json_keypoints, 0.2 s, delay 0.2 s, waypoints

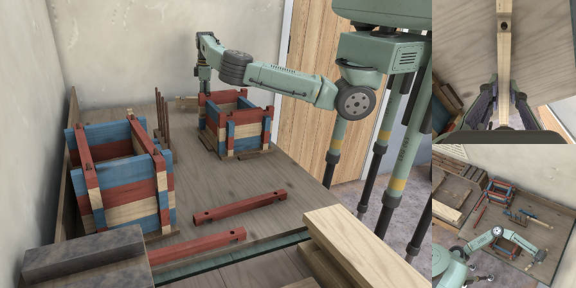R 502 -551 883, 0 -1 -100, -38 -93 1, 19. Base. Camera 923 672 1340, -32 -82 -47, -93 36 1
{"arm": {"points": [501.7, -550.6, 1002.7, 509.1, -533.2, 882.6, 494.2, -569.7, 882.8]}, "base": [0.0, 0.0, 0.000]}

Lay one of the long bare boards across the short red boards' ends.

{"arm": {"points": [491.7, -510.6, 1135.6, 502.0, -501.0, 1015.5, 481.2, -522.0, 1015.7]}, "base": [0.4, -0.3, 0.000]}
